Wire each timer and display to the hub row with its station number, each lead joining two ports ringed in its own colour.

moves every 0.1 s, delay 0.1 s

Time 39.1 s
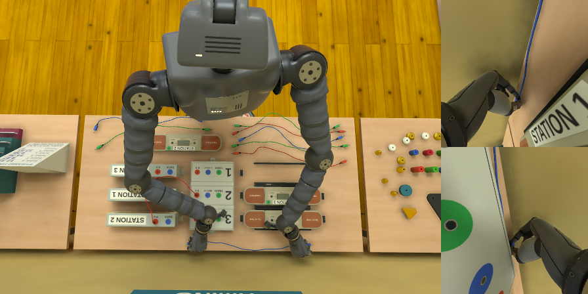C582 R469812189438576481529499404000t515538623i516558624m507543565r491540558l479540553e430735255 L596812186570571496506500600001t515465624i516442625m507456574r490460566l479461559e586731275

Lt503473488m500500497r500500497l501500497
Rm500501499r499501499l500501499 Lt506474489m500500497r500500497
R499501500 L499503500m500500497l501499498
Lm500500497r500500497l500500498
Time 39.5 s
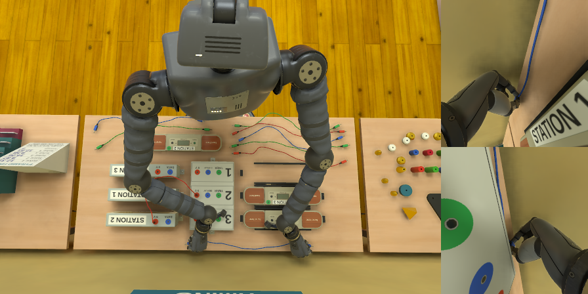C582 R469812189438576481529499404000t515538623i516558624m507545564r490541557l478541551e430735255 L596811186570571496506500600000t512463623i517443625m507456570r490460562l479461556e586731275

Ri505475488r500502500
L499502501t508473488i504526487m500500497r500499497l500500498
R500498500 L498499501
R503493500 L497495501m500500497l500499498
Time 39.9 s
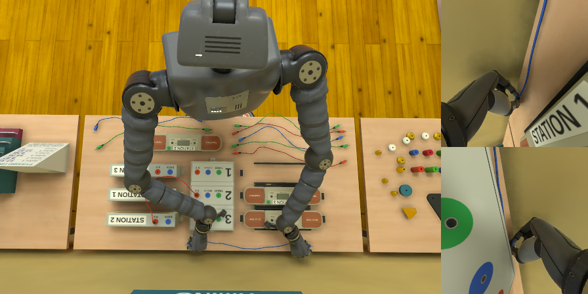C582 R469812189438576481529499404000t515538623i516558624m507545563r490543556l478542551e430735255 L596811186571571496506500600000t513463623i517443625m507456566r490460559l479460553e586731275

R505484499499502499500t502520492i504478490m500500499r500500499 L494486501t508476490i504523490m500499498r499499499
R506475500498503496500t501512496i502486495e493492494 L490476503500500502500t507484494i502515494m500499498r499499499l500499499
R505466502496506493500t501507498i501490497e487490495 L483467506501500505500t506488496i502511496l500499499
R503460503493509490500e485491498 L476461510502500508500t503487495i502512495r500499499
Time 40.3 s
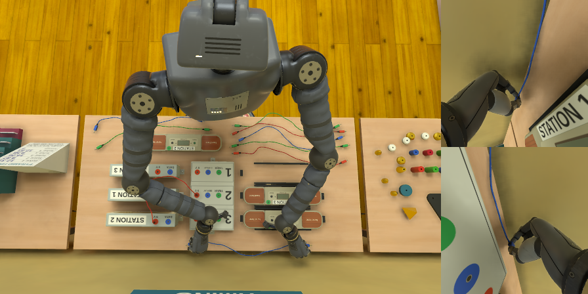C582 R471805189440577481526498404000t515537623i517558624m507545562r490543556l478542550e428733254 L593806187569572496506500600000t517464624i516443625m507455563r490459557l478459551e591729276

R499459503491512487500t501510497i502489496 L469460514502500512500t501484494i503515494r500498499
R495462504490514484500t501514495i502486494 L466462518503500515500t500481493i503519492e522487505
R492467506489515483500t502517494i503483493 L463464520503500516500t501479492i504522491e518488504
R491470507489515483500t502519492i503481491 L461467521504500518500t501476490i505524489
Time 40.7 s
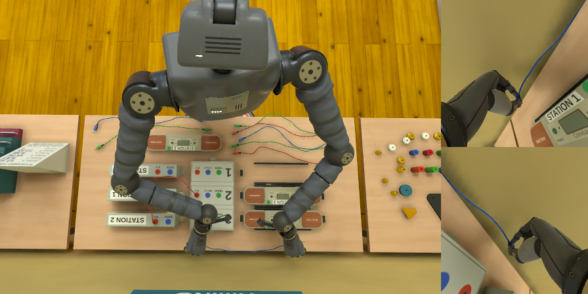C582 R471788191453586480507482402000t515536623i516558624m507545562r490543556l478542550e420730255 L579789193556583498507498600000t518464624i516443625m507455563r490457556l478458551e602724279

R491473508489515483500t503522491i504479490 L459471521504500519500t502474488i506527487
R490475508489515484500t503524489i505476488 L458473522504500519500
R489478510489515484500 L458476523504499520500t501474488
R489480511489515483500 L457479524504500520500
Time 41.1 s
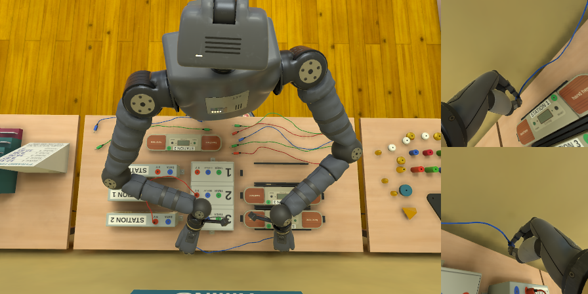C582 R468776194471592474478467408000t515537623i516558624m507545562r490543556l478542550e412730260 L561776203531595502508495600000t518463623i516443625m507455563r490457556l478458551e607722281

R488482511488516483500e487502512 L455483524504500520500e500505504
R487484512488516483500 L454486524504500521500e498507504
R486487513489515483500t502521491i504479490 L454491525504500522500t499478491i505524489e496512507
R486489513489515483500t502518493i504481492 L454494525504500521500t499481492i504522490
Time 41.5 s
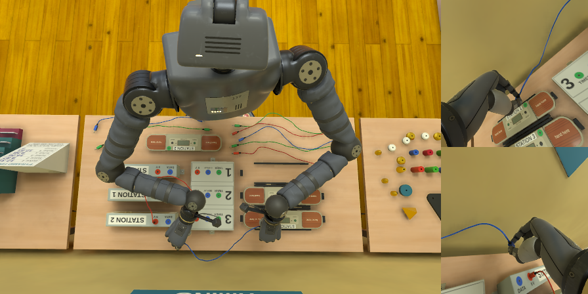C582 R463768199489592462448462423000t515537623i516558624m507545562r490543556l478542550e406731265 L540769214501600507510493599000t519463623i516443625m507455563r490457556l478458551e607724283

R486491514489515483500t502516494i503483493 L454499525504500521500t498483494i503519492
R486494515489515484500t502513495i500485494 L454503525504500522500t497490497i502513496
R485496515489515484500t503507498i497490496 L454507525504500522500
R485498515489515483500i500490496 L455511525504500521500t499489496
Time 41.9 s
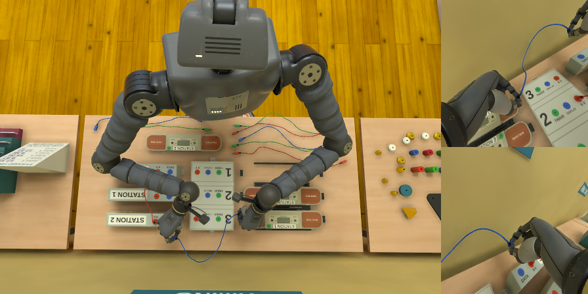C582 R457763204502585448424468444000t514537623i518558625m507545562r490543556l478542550e401734274 L518768225469594513513491599000t517464624i516443625m507455563r490457556l478458551e603732288

R484502516488515483500t502509497i501491496 L456515524503501520500i502512495
R484506516488515483500t501511497i501490497 L459519522503500519500
R486511515490513485500e496510528 L466524519503500516500t502485495i503515494e486518519
R488517513492511487500e502515534 L475528515502500512500t502482493i503518493
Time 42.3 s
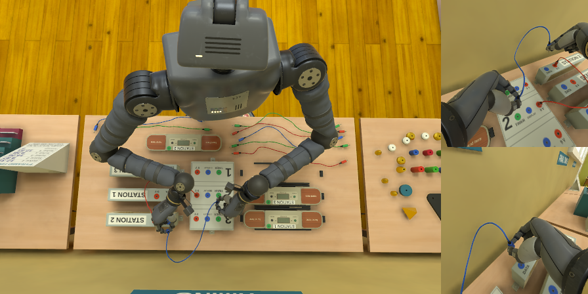C582 R451764210509573433407483468001t516536623i516558624m507545562r490543556l478542550e398737284 L497774235442579518516490598000t515464624i516443625m507455563r490457556l478458551e595743297

R491524510494509490500i502488496e508518536 L484530509501500508500t502479492i504520491
R494529507496506494500e512518533 L492530504t501481493i503518492
R497529503497503497500e513516527 L497528502500500501500t501489496i502512495
R499525501e513512519 L500524501i502511496
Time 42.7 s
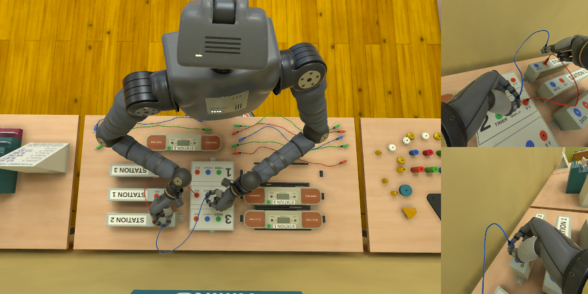C582 R446773215511565425402495482000t516536624i516558625m507545562r490543556l478542550e400744299 L489786240432571520518490598000t515464624i516443625m507455563r490457556l478458551e591748302

R500518500e508507511 L501517500t501488496
R500512500 L501511500i502512496
R500506501 L500505500
hold
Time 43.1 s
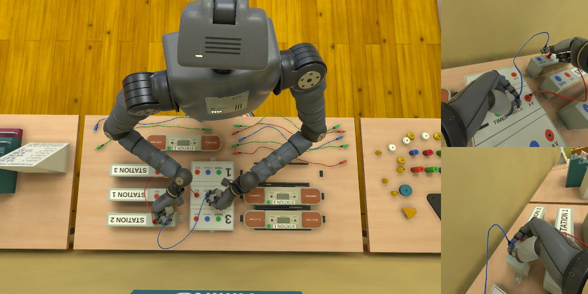C582 R446782215510564424401496483000t516536624i516558625m507545562r490543556l478542550e404747304 L489794240432571520518490598000t515464624i516442625m507455563r490457556l478458551e590749303

L500500500
hold
hold
hold
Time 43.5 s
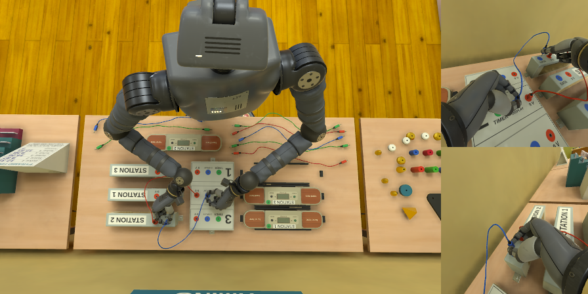C582 R446782215510564424401496483000t516536624i516558625m507545562r490543556l478542550e404747305 L489795240432571520518490598000t515464624i516442625m507455563r490457556l478458551e589749303

hold
R500503500499500497500 L501500502493500502500
R500506501497500495500 L501500503487500503500
R500505502498500496500 L501502503491500502500t501487496i502514495
R500503501 L500503501t501488496i502512495
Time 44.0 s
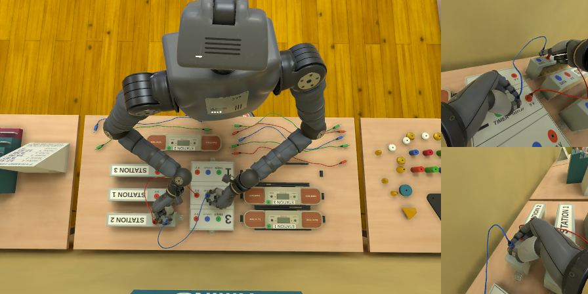C582 R446784215513562423401499483000t516536624i516558625m507545562r490543556l478542550e404747306 L489795240431571513518500598000t515464624i516442625m507455563r490457556l478458551e590751307

R500504499t499511497 L500505499
R501506499e505504505 L500505500i502512496
R501506500e507505508 L500505500
R500507502t500513495i503485494e507504508 L501507500t500487495i502514495
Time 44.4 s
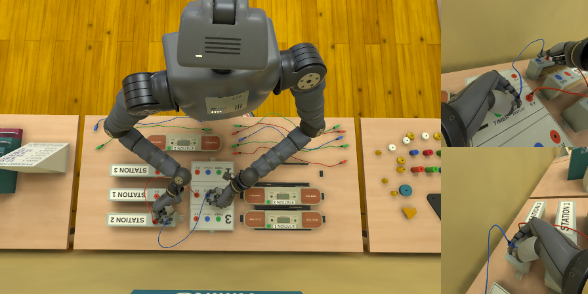C582 R446785215514561422401501483000t516537624i516558625m507545562r490543556l478542550e404748307 L489796240430571511518502598000t516464624i516443625m507455563r490457556l478458551e589751308

R499507501t500516494i503482493 L500506500500500500500t500484494i503517493
R499505498t500519492i503480491 Lt501482493i504520492
Rt501522491i504477490 Lt501479491i504522490
Rt501524489i505475488 Lt501476490i503525488
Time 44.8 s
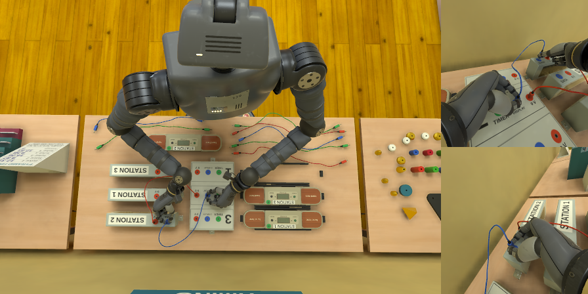C582 R446786215514561422401501483000t516537624i516558625m507545562r490543556l478542550e406749309 L489797241430570511518503598000t517464623i518443625m507455563r490457556l478458551e589751308

Rt501525489i505474487 Lt501474488i501527486
hold
hold
hold
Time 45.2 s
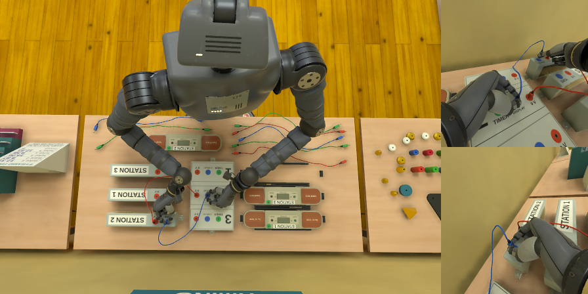C582 R446786215514561422401501483000t516537624i517558625m507545562r490543556l478542550e406749309 L489797241430570511518503598000t516463623i516443625m507455563r490457556l478458551e589751308

hold
hold
R500505500500500502500 L500505500499500500500
R500507500500500503500 L500507501498500500500
